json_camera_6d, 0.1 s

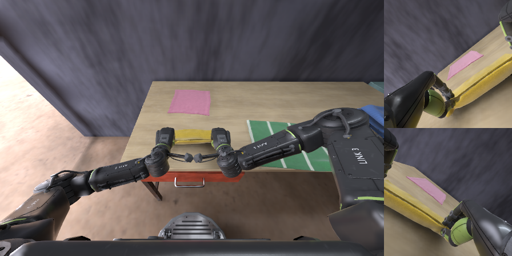R 105 52 626, 0 19 98, 0 -98 19, 2, tips 16 31 124, 21 48 125, 4 47 125, -12 46 122, -28 49 109. L -97 51 627, 0 19 98, -1 98 -19, 0, tips 16 -32 123, 22 -47 125, 8 -47 126, -12 -47 122, -28 -49 110. Base. Head 0 49. Camera 1361, 0 -66 -75
{"right": {"position": [0.105, 0.052, 0.626], "rotation": [-1.000, 0.004, -0.003, -0.005, -0.982, 0.191], "gripper": 0.002, "thumb": [0.016, 0.031, 0.124], "index": [0.021, 0.048, 0.125], "middle": [0.004, 0.047, 0.125], "ring": [-0.012, 0.046, 0.122], "little": [-0.028, 0.049, 0.109]}, "left": {"position": [-0.097, 0.051, 0.627], "rotation": [1.000, 0.007, 0.001, -0.006, 0.982, -0.190], "gripper": 0.000, "thumb": [0.016, -0.032, 0.123], "index": [0.022, -0.047, 0.125], "middle": [0.008, -0.047, 0.126], "ring": [-0.012, -0.047, 0.122], "little": [-0.028, -0.049, 0.110]}, "base": [0.000, 0.000, 0.000], "head": [0.000, 0.850]}

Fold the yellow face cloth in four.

{"right": {"position": [0.105, 0.074, 0.623], "rotation": [-1.000, 0.006, -0.002, -0.006, -0.981, 0.192], "gripper": 0.000, "thumb": [0.018, 0.061, 0.111], "index": [0.019, 0.030, 0.115], "middle": [0.005, 0.038, 0.120], "ring": [-0.012, 0.047, 0.122], "little": [-0.028, 0.050, 0.109]}, "left": {"position": [-0.097, 0.073, 0.623], "rotation": [1.000, 0.009, 0.003, -0.008, 0.981, -0.193], "gripper": 0.000, "thumb": [0.019, -0.063, 0.110], "index": [0.019, -0.029, 0.115], "middle": [0.005, -0.037, 0.120], "ring": [-0.012, -0.047, 0.122], "little": [-0.028, -0.049, 0.110]}, "base": [0.000, 0.000, 0.000], "head": [0.000, 0.849]}
